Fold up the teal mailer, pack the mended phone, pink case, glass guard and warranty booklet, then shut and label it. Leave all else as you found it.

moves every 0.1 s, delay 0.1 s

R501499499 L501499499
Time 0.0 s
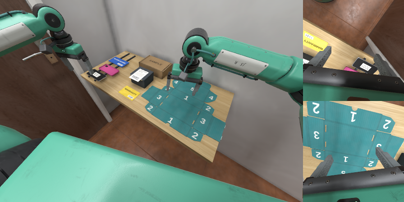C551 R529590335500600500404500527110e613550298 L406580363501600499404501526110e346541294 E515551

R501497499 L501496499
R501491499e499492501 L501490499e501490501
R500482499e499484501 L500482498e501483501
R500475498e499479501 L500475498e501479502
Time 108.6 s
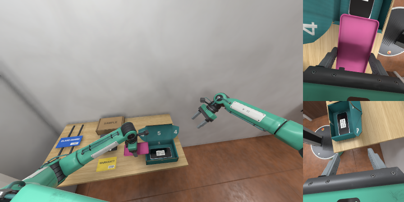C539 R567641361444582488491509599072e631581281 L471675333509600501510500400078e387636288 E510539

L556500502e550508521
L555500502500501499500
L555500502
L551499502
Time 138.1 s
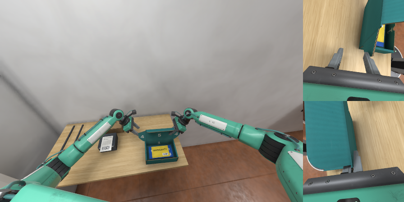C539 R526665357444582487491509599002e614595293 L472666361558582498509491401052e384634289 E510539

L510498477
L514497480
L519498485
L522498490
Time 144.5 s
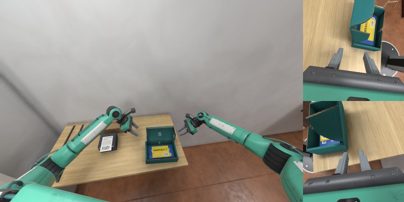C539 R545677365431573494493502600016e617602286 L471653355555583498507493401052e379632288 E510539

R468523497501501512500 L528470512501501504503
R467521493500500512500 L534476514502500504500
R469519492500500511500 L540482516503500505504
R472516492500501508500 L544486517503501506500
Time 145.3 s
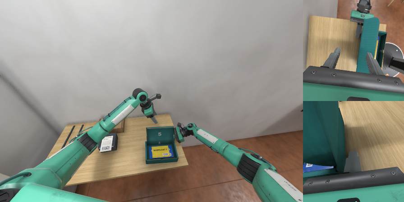C539 R523691362415553496495500600000e600622285 L505637368543590501505498400070e411624315 E510539

R500499499 L541500506e536491514
L540504504e533493510
L537505503
L523503500
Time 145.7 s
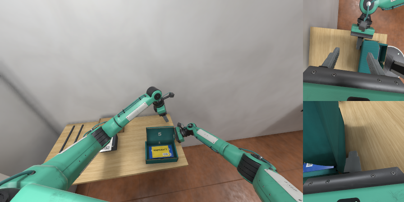C539 R523691362415553496495500600000e600622285 L523638371541591502505500400070e427621321 E510539

hold
hold
hold
hold
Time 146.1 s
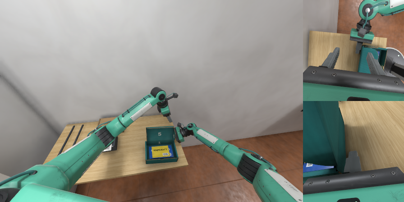C539 R523691362416553496495500600000e600622285 L526638371541591502505500400070e432620322 E510539

hold
Le507504497
Le518513489
L500499499e526519483
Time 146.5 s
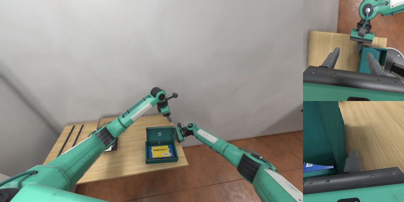C539 R523691362416553496495500600000e600622285 L526638371541591502505500400070e432621321 E510539

L500499499e530519481
Le531517481
L499499499e532514481
Le526510486
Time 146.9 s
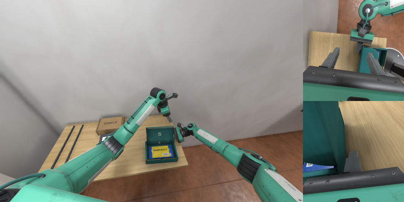C539 R523691362415553496495500600000e600622285 L526639371541591502505500400070e444630313 E510539

L499499499
hold
hold
hold
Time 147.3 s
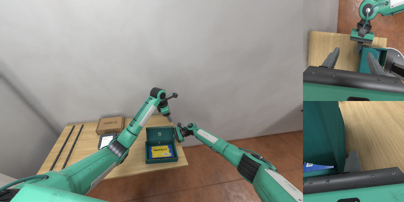C539 R523691362415553496495500600000e600622285 L526638371541591502505500400070e450632309 E510539

L499500498
R499499496 L500508494
R499499493 L500516489
R500499492 L500516481
R501499492 L500512475500499500492
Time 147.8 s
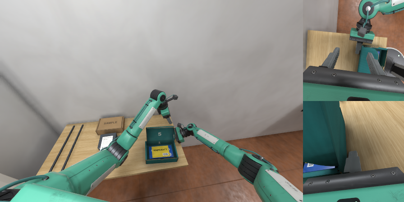C539 R523691361415553496495500600000e601622284 L526642369541591502505500400070e449635307 E510539

L501509472
L501509470500500500500
L501510471
L501511471
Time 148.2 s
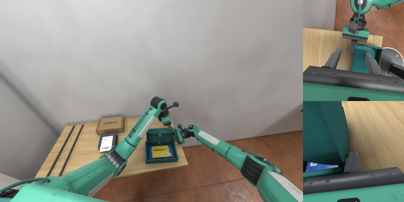C539 R524691359416553496495500600000e602622283 L527647358541591502506500400062e448641299 E510539

R499498499 L501511471
L501512472
L501514474
L501516476e492509483
